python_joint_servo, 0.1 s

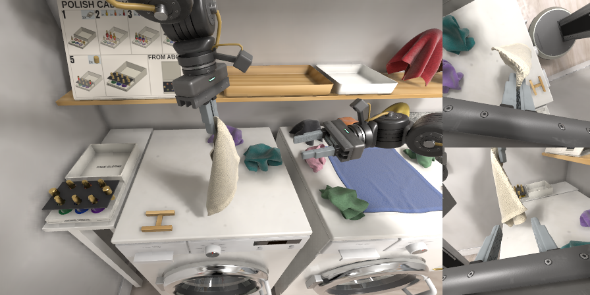R joints 94 69 -102 108 -13 49 -107, 490 -237 237, 0 97 -22, 100 0 0, 50. L joints 143 1 -125 92 -38 55 -113, 474 -3 320, -8 -15 -98, -80 60 -2, 3. Torso joints 703. Base. Head -3 41. Camera 134 -5 557, 75 -4 -66, -5 -100 0
right.servo_j([1.648, 1.206, -1.781, 1.879, -0.230, 0.863, -1.870])
right.gripper.move(0.050)
left.servo_j([2.499, 0.019, -2.184, 1.612, -0.664, 0.968, -1.973])
left.gripper.move(0.003)
torso.move(0.703)
base.move(0.000, 0.000, 0.000)
head.move(-0.052, 0.720)

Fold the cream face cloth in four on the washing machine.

left.servo_j([2.524, -0.024, -2.222, 1.605, -0.670, 0.990, -2.040])
left.gripper.move(0.001)
head.move(-0.051, 0.719)
